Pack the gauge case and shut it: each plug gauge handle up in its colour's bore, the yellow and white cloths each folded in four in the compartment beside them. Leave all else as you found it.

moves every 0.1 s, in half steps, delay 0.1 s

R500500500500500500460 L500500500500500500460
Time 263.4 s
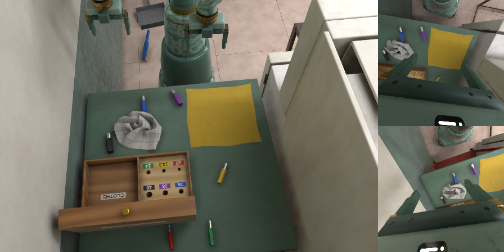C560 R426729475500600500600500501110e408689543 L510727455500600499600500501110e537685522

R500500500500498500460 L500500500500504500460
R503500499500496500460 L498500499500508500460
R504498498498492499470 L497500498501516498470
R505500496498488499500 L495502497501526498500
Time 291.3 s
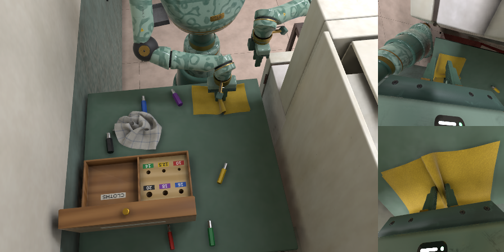C560 R525808456500600500400500495021e456738465 L561770474501600501508501400026e615726520

hold
R497508501500500500493
R497508501500500500493
R497506501499500502495
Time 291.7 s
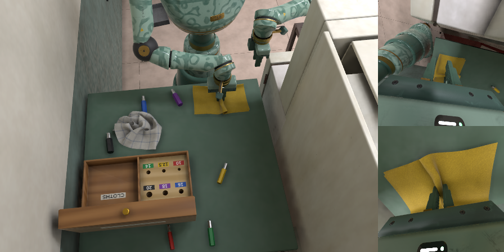C560 R525808456501600500400501494011e456738465 L561770474501600501508501400026e615726520

R497494501501500503495
R497480501502500501495
R497456501
R497436501
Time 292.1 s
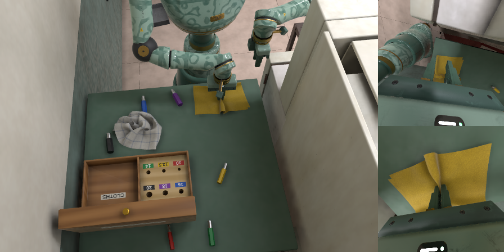C560 R525805456500600500400500494004e455738465 L561770474501600501508501400026e615726520

R500442500
R500460500
R500480500
hold
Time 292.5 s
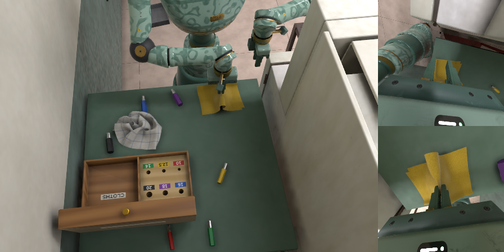C560 R525795456500600500400500495004e454735461 L561770474501600501508501400026e615726520

hold
hold
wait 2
R499486502
R499470502
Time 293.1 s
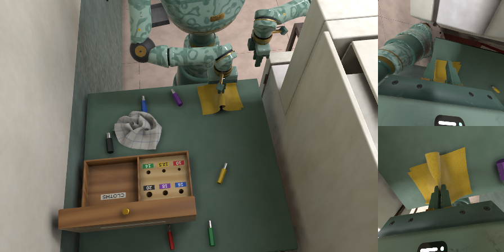C560 R525794456500600500400500495004e454735461 L561770474501600501508501400026e615726520

R498448499
R498430499
R493422492498504499500
R486426480495508497500e484470472
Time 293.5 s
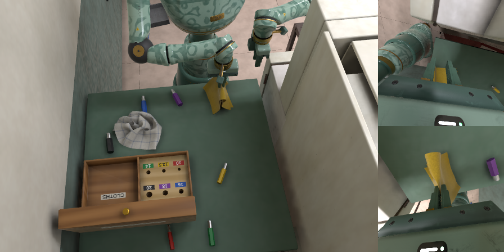C560 R525782455501600500400501495004e453731457 L561770474501600501508501400026e615726520

R471444458493514492500e459478483
R454462436491522488500e437482494
R442476420487526486500
R437484413485530482500
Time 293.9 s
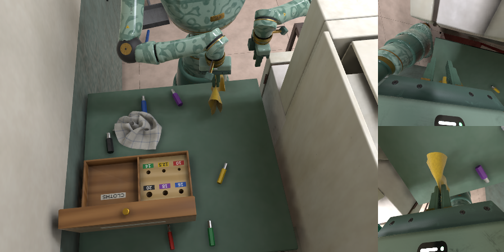C560 R517771445507599493401508508004e445726453 L561770474501600501508501400026e615726520

R436486410485530482500
R436486410485530482500
R436486410485530482500
R436484410485530482500
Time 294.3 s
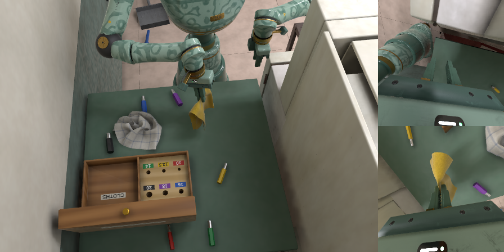C560 R504768425517596479407523528004e428722456 L561770474501600501508501400026e615726521

R435484409485530482500
R435484409483532481500
R435484409483532481500
R434484411485530482500
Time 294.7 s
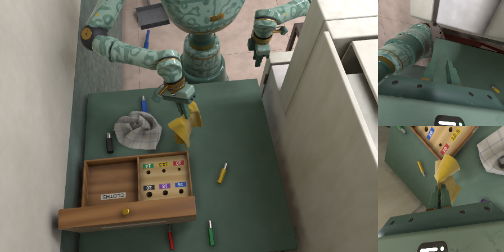C560 R489764405523590463419539544004e415718460 L561770474501600501508501400026e615726521

R434484411485530482500e475492516
R435484409483532481500
R434484411483532481500
R434484411484530484500
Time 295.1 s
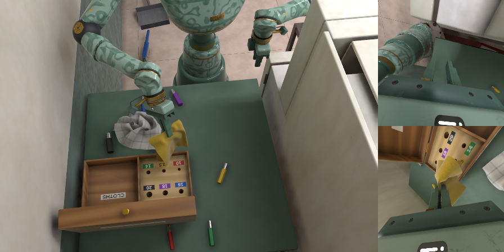C560 R475761385525581448437555555004e409715463 L561770474501600501508501400026e615726521

R434484411485530482500
R433486413485532482500
R426492420485532482500
R418500430485530482500
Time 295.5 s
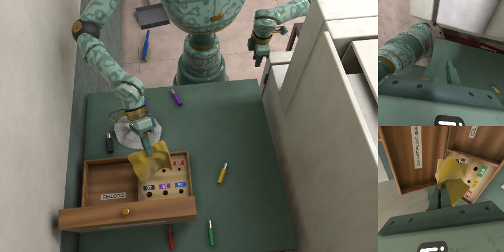C560 R460757366521572434458568560004e409714463 L561770474501600501508501400026e615725520

R409508441485530482500
R404516447484530484500
R403522451484528484500
R410526453487526483500
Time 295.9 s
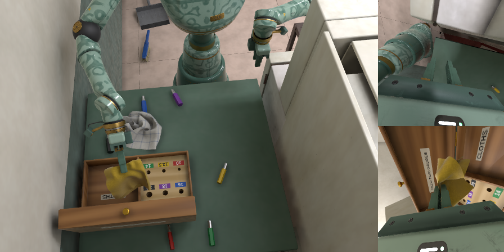C560 R439759353514561422480579558004e409715463 L561770474501600501508501400026e615726520

R431534456491522488500
R456546456493516492500
R485554461
R503556471501502498500
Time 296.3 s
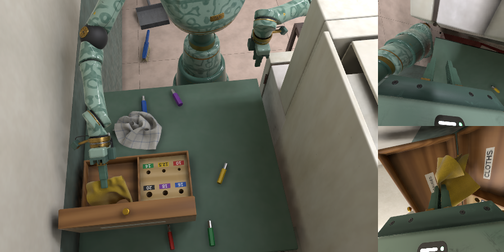C560 R425767343508555417495584554004e415717459 L561770474501600501508501400026e615726520

R506554494507500500500
R502550517513500501500
R498556543523500504500
R495564562530500504500
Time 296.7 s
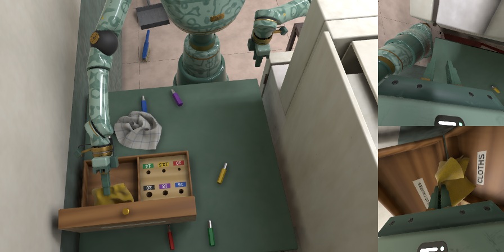C560 R425778343507560421495580560004e425717453 L561770474501600501508501400026e615725520

R494564570531500502500
R496564571531500502500
R495562569530500504500
R496556562529500503500
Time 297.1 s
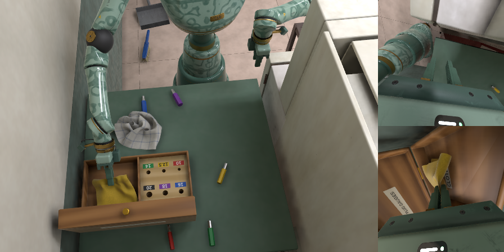C560 R423793358505577436494564577004e420719458 L561770474501600501508501400026e615726520

R498542547522498501500
R499526530515498502500
R500512516
hold
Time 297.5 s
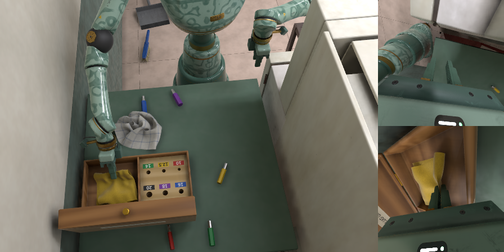C560 R423801367504585448492552585004e419721460 L561770474501600501508501400026e615726520

hold
hold
R500500500501500498522
R500496500
R500482504
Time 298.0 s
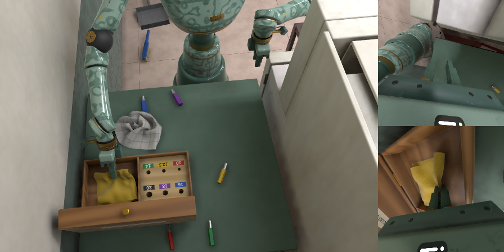C560 R423801367505585448493552585006e419721460 L561770474501600501508501400026e615725520

R498460511
R495430520
R494410527
R496420523500500500500
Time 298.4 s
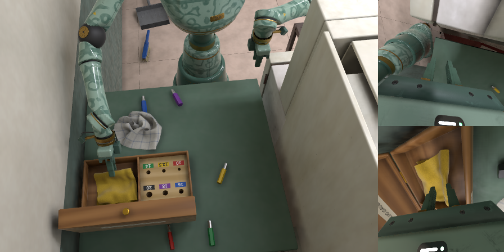C560 R423792369505585448493552585026e411717463 L561770474501600501508501400026e615726520

R500446516
R500472507
hold
hold
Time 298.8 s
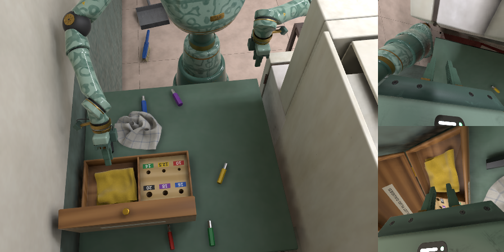C560 R423780373505585448493552585026e402710467 L561770474501600501508501400026e615726521

hold
hold
Re505518507
Re513536514
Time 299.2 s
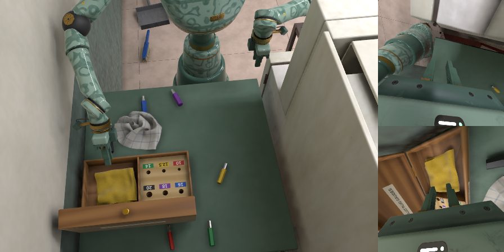C560 R423780373505585448493552585026e402709467 L561770474501600501508501400026e615726520

Re516542516
Re519542515
Re524544514
Re529544514
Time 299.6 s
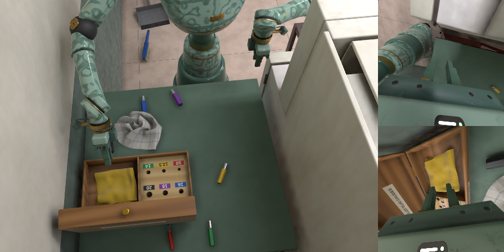C560 R423780373505585448493552585026e405718470 L561770474501600501508501400026e615726520

Re534544513
Re540544511
R499500502e533532507
Re516516505
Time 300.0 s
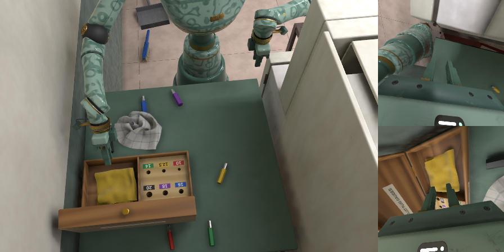C560 R423780373505585448493552585026e412727472 L561770474501600501508501400026e615726520

hold
hold
hold
R499500513504502500506
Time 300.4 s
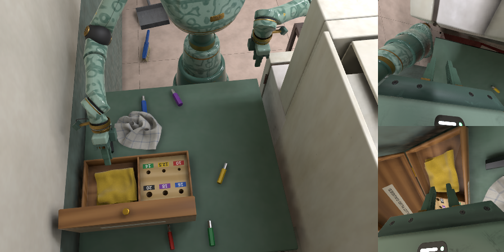C560 R422780373505585448493552585026e414729473 L561770474501600501508501400026e615726520

R498504531510506499500
R497508558519510499500
R494508582525512501500
R492510597531514499500
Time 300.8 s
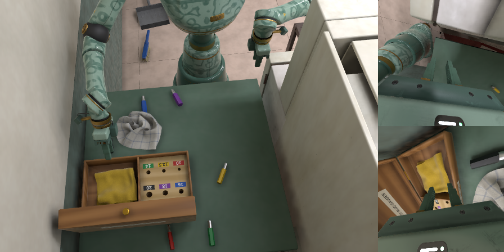C560 R422781382503590457498543590032e412729476 L561770474501600501508501400026e615726520

R493512604533514498500
R495512605535514499500e473494535
R495512605535516499500e475492532
R495510601533516498500e474488529
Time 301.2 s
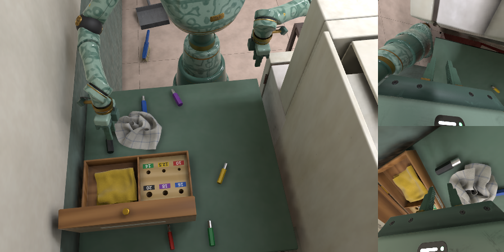C560 R421784404500598479508521597032e405728485 L561770474501600501508501400026e615726520

R494510594532514497500e474484524
R495506569524510498500e481486517
R498504543516506500500
R500502521509502501500
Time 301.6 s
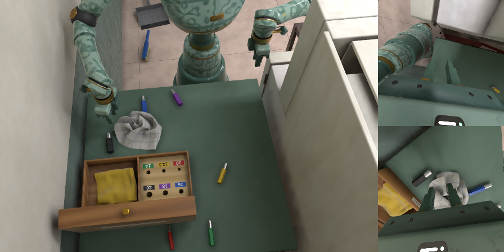C560 R420785421500600497518503598032e400726491 L561770474501600501508501400026e615726520

hold
hold
hold
R503510499500500500495
R506522497
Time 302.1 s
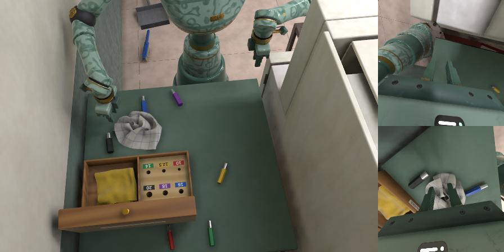C560 R420786423500600500518500598032e399725491 L561770474501600501508501400026e615726520

R507534495
R507540495
R505540496
R503536499
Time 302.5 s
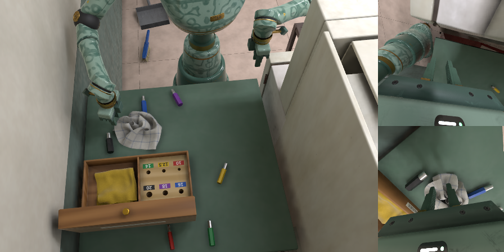C560 R422793422500600500518500598027e402728490 L561770474501600501508501400026e615726520

R502532501
R499528502500500500500
R500520500
R500512500
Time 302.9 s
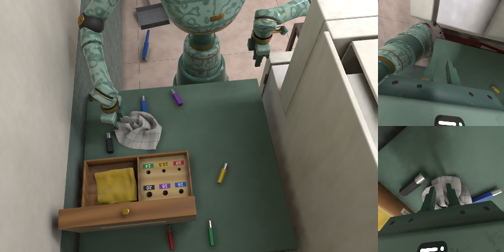C560 R422800421500600500518500598027e405731490 L561770474501600501508501400026e615725520

hold
hold
hold
R500498500500500500473
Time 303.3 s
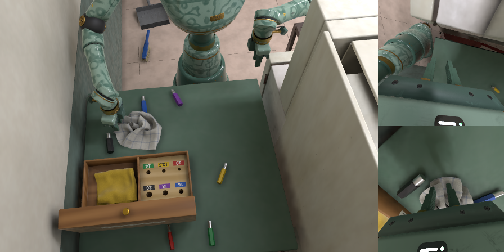C560 R422802421500600500518500598027e406732490 L561770474501600501508501400026e615726520

hold
hold
R500500500
hold
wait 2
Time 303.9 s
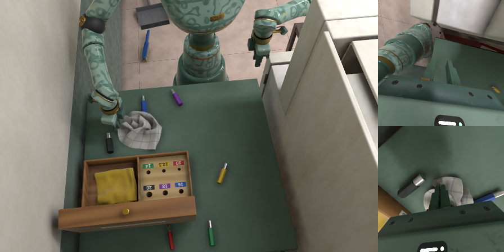C560 R422802421500600500518500598002e406732490 L561770474501600501508501400026e615726520

R509490501500496500500 L500500500499500502540
R521478500500488500500e501502498 L498498499498500503540
R537462500500478500500 L498498499500500504540
R554448499500470500500 L497496498500500507514
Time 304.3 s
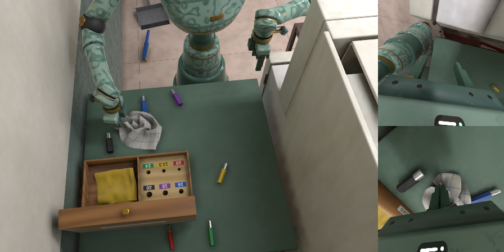C560 R425799421500600500512500599002e406732490 L560770474499600500508500400066e615726521

R563438499501464503500 L493496496499500509500
R565436499502462501500 L491494495498500511500
R566434497502462501500 L490494494499498513500
R568432498502462501500e512488459 L490494494498498515500
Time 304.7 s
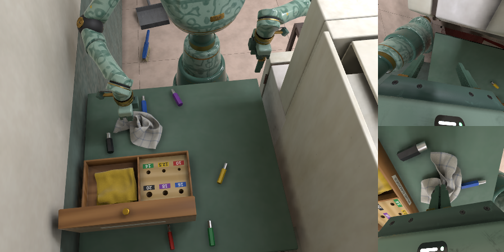C560 R438786421498600500486499599002e405729485 L559769473492600500508500400080e615727522

R568432498502460501500e516488456 L488492493497500517500
R570432499502460501500e519484451 L488490493497500517500
R570432499502462501500e522480446 L488492493499500518500
R568434498502462501500e526478443 L488492493499500518500
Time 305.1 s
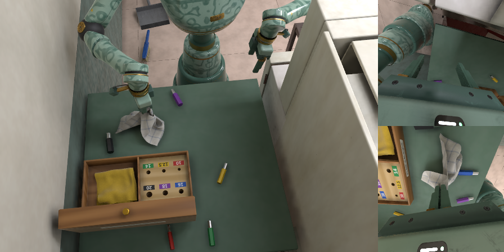C560 R454771421497600501458498591002e408726476 L556767471480598499509500400080e615728524

R568434498502460501500e528476443 L488492493497500517500
R568432498502460501500 L488492493497500517500
R570432499502462501500e530454436 L486490492497500517500e492514514
R569434501502462501500e528444435 L486490492497500517500
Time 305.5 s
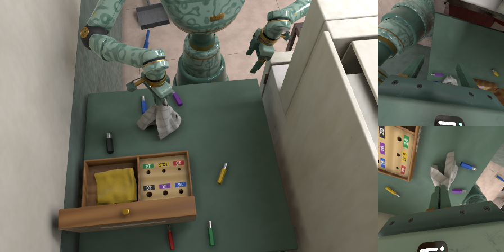C560 R468757420495600501434496575002e414720463 L554766470467594498508500400080e615730527

R561438510500466500500e525444445 L487492495499498518500
R554442522500470500500e522448455 L487492495499498518500
R544448539502474501500e517450463 L488490493497500517500
R539454552503478499500e512456472 L488490493497500517500
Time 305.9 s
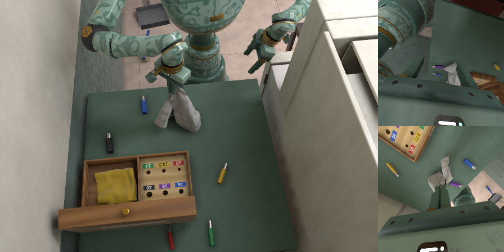C560 R481744423494600500418495556002e420709451 L551764468455589496509501400080e613732529

R535456559503480499500e510454475 L488490493497500517500
R534458561502482501500e515454474 L488490493497500517500
R534458561502482501500e522454474 L488490493499500518500
R533458563503482499500e526454476 L488490493499498518500
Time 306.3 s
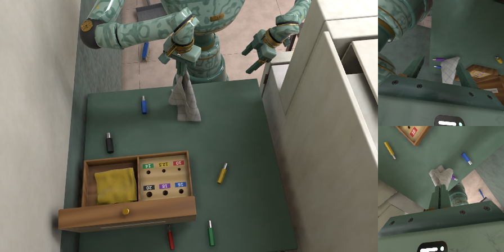C560 R489735435493600499410494544002e423698445 L548762466444583495509500400080e612734531

R533456563503482499500e530452476 L488490493497498517500
R533458563502482501500e540448475 L490490494497500517500
R535458564502482501500e544446475 L491490495498500515500
R536458562502482501500 L493492496497500512500
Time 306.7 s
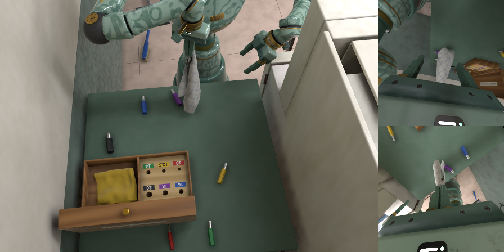C560 R496726448493600499405493531002e430688439 L546760465434575494509500400080e610736532

R535460559503482499500 L493494496498500511500
R531462555503484499500 L493494496500500507500
R522472543503488499500 L494496499500500504500
R513484526502492501500
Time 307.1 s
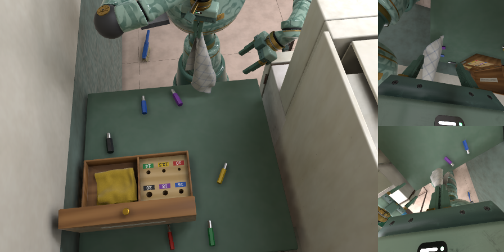C560 R503717460493600499402493519002e441678435 L544758464429570494509500400080e609737533

R506492513
hold
hold
hold
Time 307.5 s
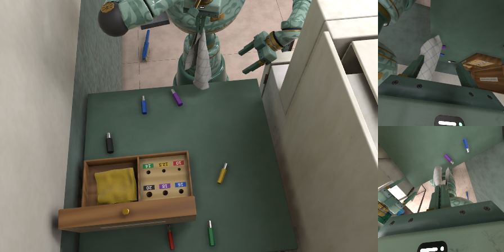C560 R504716463492600499402492516002e444675434 L544758464429570494509500400080e609737533

hold
hold
hold
hold
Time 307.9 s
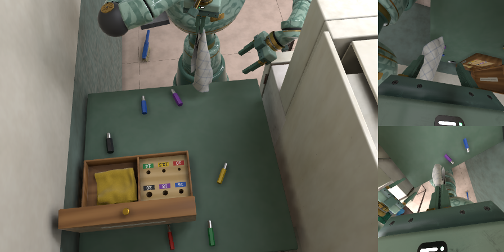C560 R504716463492600499402492517002e444675434 L544758464429570494509500400080e609737533

hold
hold
hold
hold
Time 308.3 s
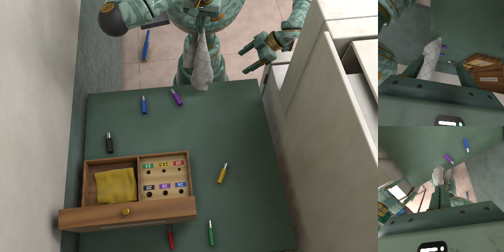C560 R504716463492600499402492517002e444675434 L544759464429570494509500400080e609737533

hold
hold
hold
hold
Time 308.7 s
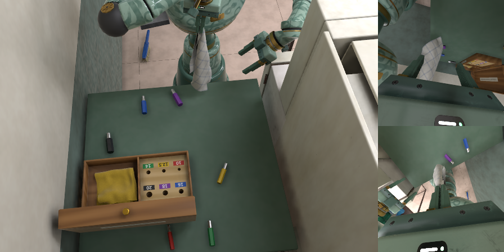C560 R504716463492600499402492517002e444675434 L544759464429570494509500400080e609737533

hold
hold
hold
hold
